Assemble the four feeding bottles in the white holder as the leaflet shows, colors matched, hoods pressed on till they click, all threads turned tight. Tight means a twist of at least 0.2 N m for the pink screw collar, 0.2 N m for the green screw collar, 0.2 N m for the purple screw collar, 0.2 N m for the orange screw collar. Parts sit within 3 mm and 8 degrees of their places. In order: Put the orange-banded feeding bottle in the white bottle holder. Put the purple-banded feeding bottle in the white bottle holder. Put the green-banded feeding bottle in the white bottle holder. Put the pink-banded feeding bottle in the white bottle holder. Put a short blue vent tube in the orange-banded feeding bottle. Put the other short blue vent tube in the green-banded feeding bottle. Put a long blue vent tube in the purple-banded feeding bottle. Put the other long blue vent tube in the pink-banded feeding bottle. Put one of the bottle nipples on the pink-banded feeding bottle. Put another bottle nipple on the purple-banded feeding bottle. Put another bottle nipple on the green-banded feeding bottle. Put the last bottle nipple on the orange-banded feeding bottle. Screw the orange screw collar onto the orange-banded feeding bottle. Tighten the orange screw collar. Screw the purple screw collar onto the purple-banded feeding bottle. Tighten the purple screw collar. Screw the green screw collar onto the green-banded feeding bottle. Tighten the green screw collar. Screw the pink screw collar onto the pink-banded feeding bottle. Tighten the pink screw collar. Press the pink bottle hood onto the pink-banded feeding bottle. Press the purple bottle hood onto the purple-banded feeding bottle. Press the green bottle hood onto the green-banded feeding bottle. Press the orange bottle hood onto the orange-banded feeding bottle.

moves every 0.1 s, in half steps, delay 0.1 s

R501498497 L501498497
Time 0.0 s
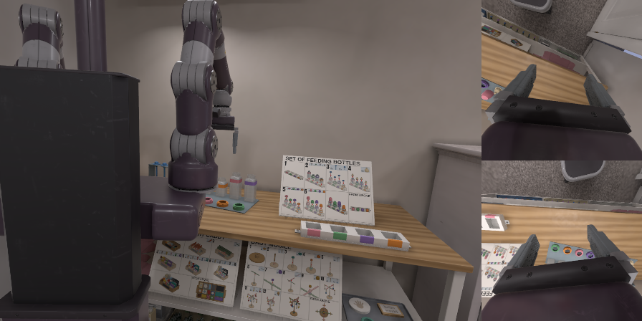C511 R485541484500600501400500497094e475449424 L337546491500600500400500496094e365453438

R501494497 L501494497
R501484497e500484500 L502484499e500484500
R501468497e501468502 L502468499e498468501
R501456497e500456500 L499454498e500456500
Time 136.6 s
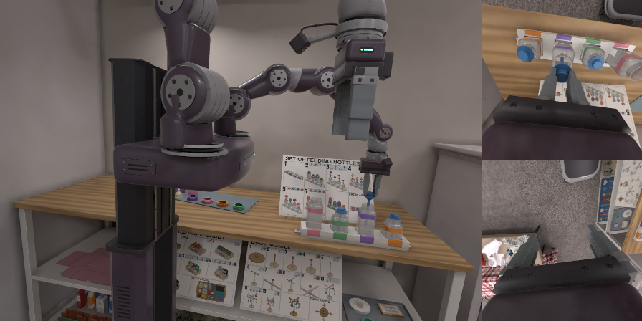C511 R544512350501600500518500598094e488421373 L627573481502600507404500527023e570475474

L494532499
L497530499
L497524499
L498518501
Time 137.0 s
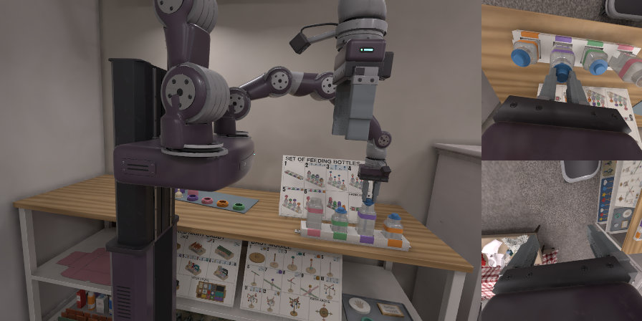C511 R544512350501600500518500598094e488421373 L627579481502600507404500527023e571479474

hold
L497502499
hold
hold
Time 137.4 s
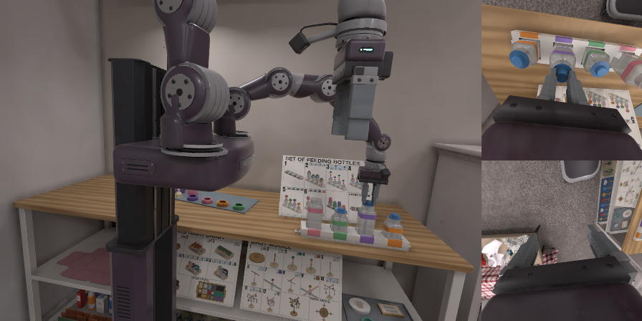C511 R544512350501600500518500598094e488421373 L627581481502600507404500527023e571481474

L497502499500502500519
hold
hold
hold
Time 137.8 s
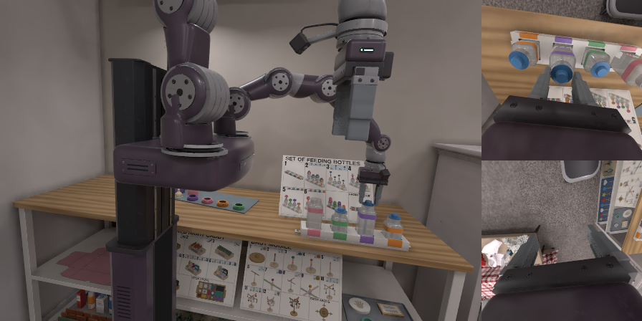C511 R544512350501600500518500598094e488421373 L627582480502600507404500528042e571481474

L497492502
L492472505
L483450511500498500500
L462440526499498498500
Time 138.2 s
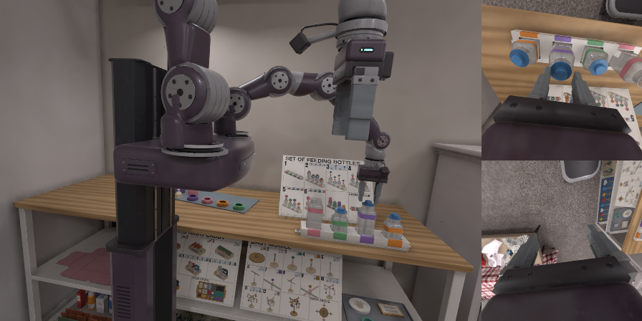C511 R544512350500600500518500598094e488421373 L626578481502600507404500528042e571479474

L440440544
L423448558499498498500
L416458562
L414466566500498500500
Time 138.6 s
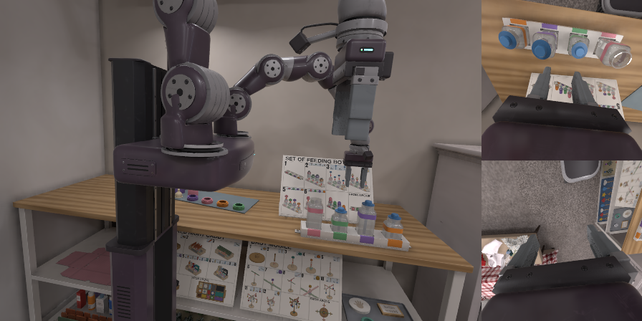C511 R544512350500600500518500598094e488421373 L613567490505600507404503526042e563463479

L415470567500496500500
L413474568
L414478570
L415480572501498502500
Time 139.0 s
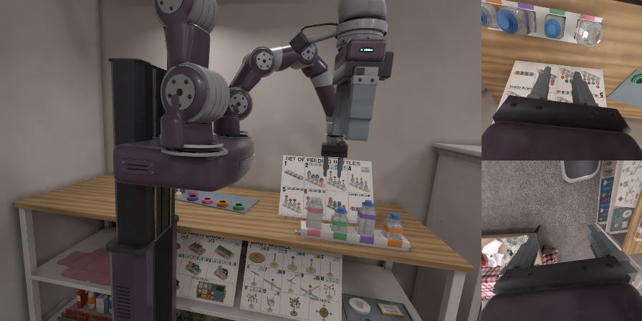C511 R544512350500600500518500598094e488421373 L596561504505600506403504525042e552451486

L415484572
L414486574503498501500
L415486576
L418486577503498501500
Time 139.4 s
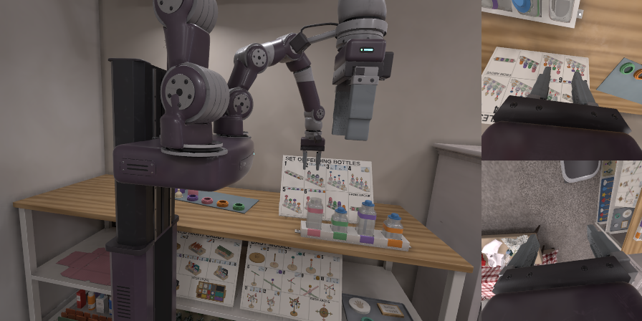C511 R544512350500600500518500598094e488421373 L578558519506600507403504524042e541445494

L419490579
L420492580504498502500
L421492582
L424494585504498502500
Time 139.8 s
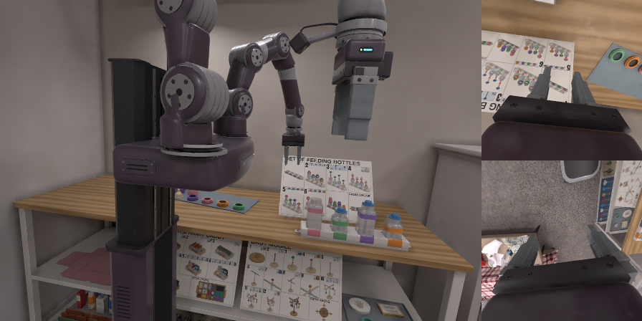C511 R544512350501600500518500598094e488421373 L562557536506600508403504523042e531442502

L426496586
L429498587505498504500
L431498590
L435500592
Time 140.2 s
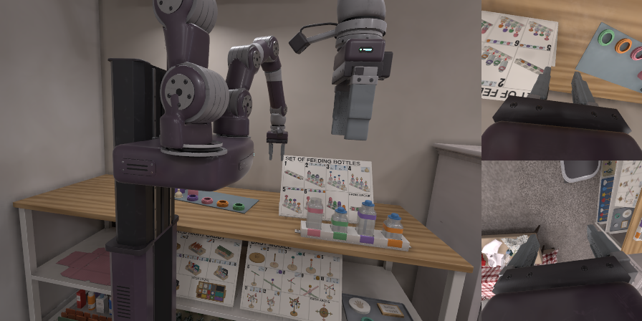C511 R544512350501600500518500598094e488421373 L547556553504599510403502522042e523443511

L437502596504498502500
L443506597
L446508599504498502500
L452510601504498502500
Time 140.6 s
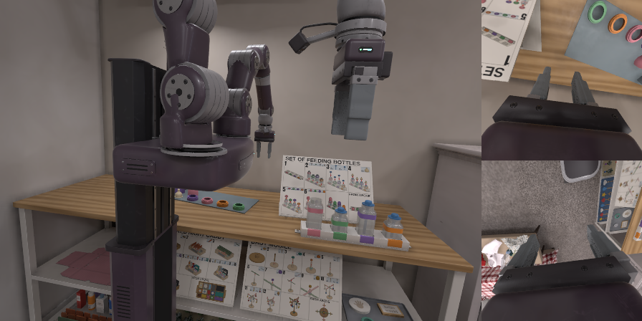C511 R544512350501600500518500598094e488421373 L534557573504599510402501522042e516448522

L458514604
L466518604506498501500
L473524604
L484534595504498500500
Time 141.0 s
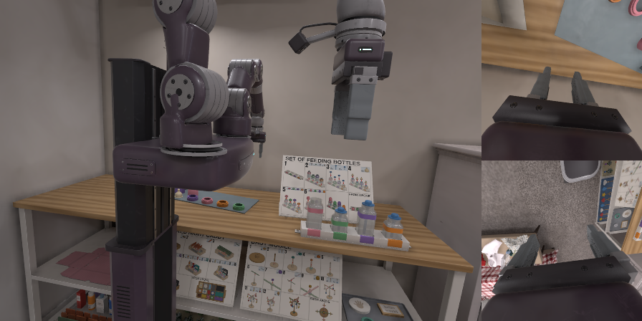C511 R544512350501600500518500598094e488421373 L526561595503599512402500520042e512459533

L491542581
L496542554
L497536530
L500520512
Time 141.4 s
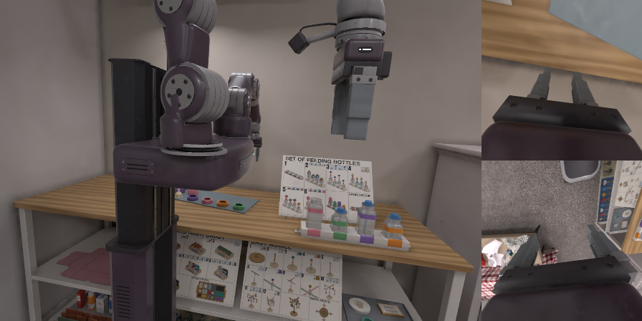C511 R544512351501600500518500598094e488421373 L524570609503599512402500520042e510476543

hold
hold
L499500498
hold
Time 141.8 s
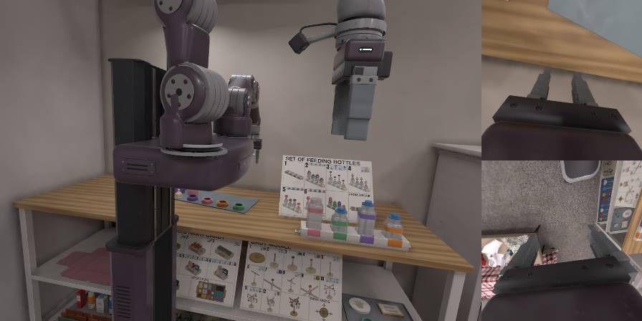C511 R544512350501600500518500598094e488421373 L524571610503599513402500520042e510479544

B496500500
B490500500
B482500500
B475501500
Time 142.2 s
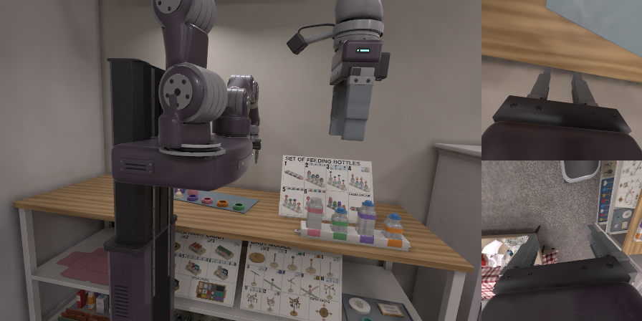C511 R542512351500600500518500598094e486421373 L522572611502599513402500520042e509480544

B468501500
B461501500
B454501499
B449501499
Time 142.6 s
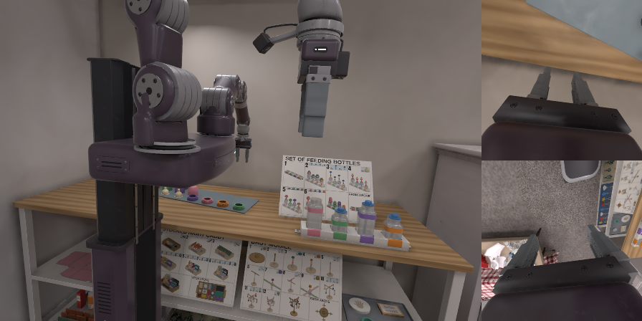C511 R527512354500600500518500598094e473421376 L507572614503599513402500520042e496480547

B444501500
B439501500
B435501500
B432501499
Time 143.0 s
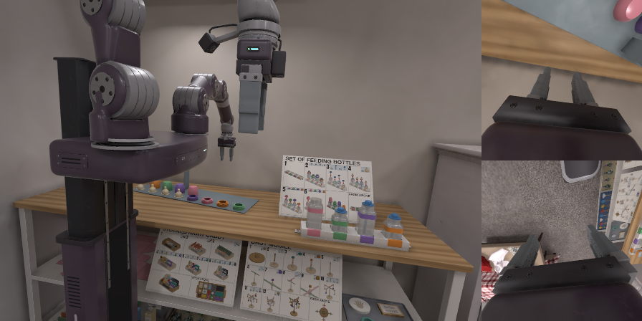C511 R503512358500600500518500598094e451421380 L484572618503599513402500520042e473479551

B430502499
B428502500
B427501500
B427501500
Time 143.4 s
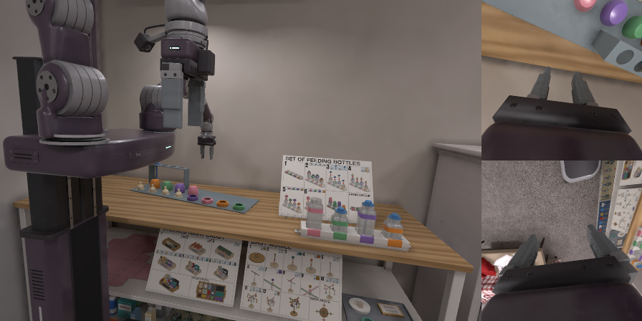C511 R474512364501600500518500598094e422421386 L455572624503599513402500520042e445480557

B428501499
B429501499
B431501500
B434502500
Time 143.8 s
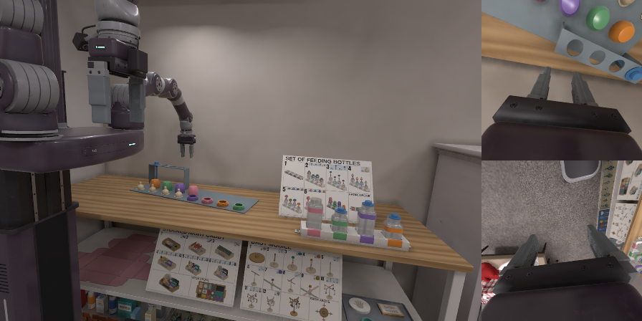C511 R444512370501600500518500598094e392421391 L425571630503599513402500520042e415479563

B438502500
B443501500
B448501500
B454501499
